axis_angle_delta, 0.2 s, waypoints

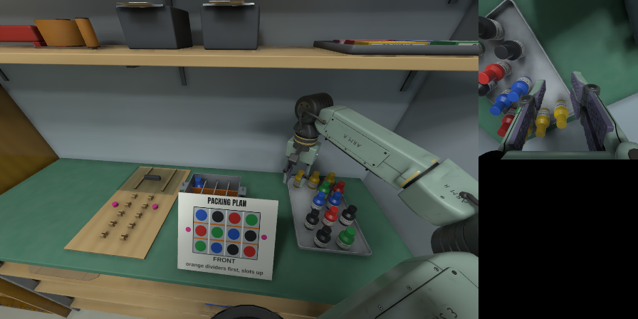R 678 -135 132, -1 0 -100, 51 86 -1, 38. Base. Camera 243 9 527, 80 9 -60, 11 -99 0

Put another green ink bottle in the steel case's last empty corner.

position: 1.9 -5.1 0.0; rotation: -0.17 -0.21 0.96 2.6
base: 0.0 0.0 0.0
